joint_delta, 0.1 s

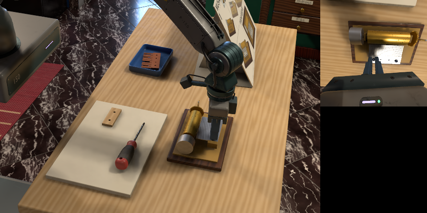R joints -14 68 -32 66 36 56 150, 708 -26 59, -1 0 -100, -15 99 0, 7. Torso joints 596. Base. Camera 825 -1094 898, -20 79 -58, 96 27 4

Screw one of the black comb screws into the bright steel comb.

R484506468505535506657497 B500500500
